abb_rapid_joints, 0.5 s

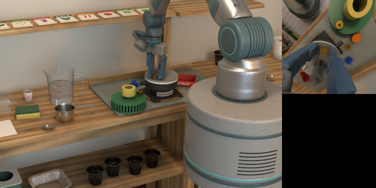R joints -17 56 89 0 35 57, 614 174 116, 0 0 -100, 65 76 0, 33. Torso joints 326. Base. Camera -1252 515 867, 90 -14 -41, -15 -99 2
MoveAbsJ [-16.5,55.5,89.2,0.1,35.2,57.1], vmax, fine, tool0;
g_MoveTo 33.1;
Set_torso [326.4];
Set_base [0.0,0.0,0.0];

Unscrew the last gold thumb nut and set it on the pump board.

MoveAbsJ [-15.0,55.5,89.1,0.4,35.3,118.9], vmax, fine, tool0;
Set_base [-0.2,0.0,0.0];
